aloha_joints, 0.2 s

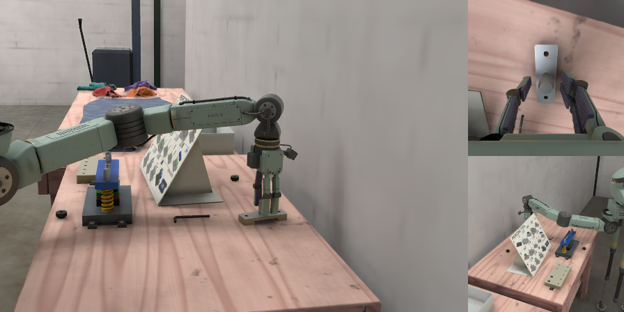R joints -16 101 85 60 -97 -99 145, 849 -167 47, 0 0 -100, -18 -98 0, 54. Torso joints 603. Base. Camera 48 -1152 497, 56 79 -25, 82 -57 4
[-0.271, 1.758, 1.492, 1.049, -1.694, -1.736, 2.531, 0.45, 0.603, 0.000, 0.000, 0.000]

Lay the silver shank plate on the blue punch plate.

[-0.272, 1.763, 1.501, 1.050, -1.703, -1.729, 2.530, 0.45, 0.603, 0.000, 0.000, 0.000]
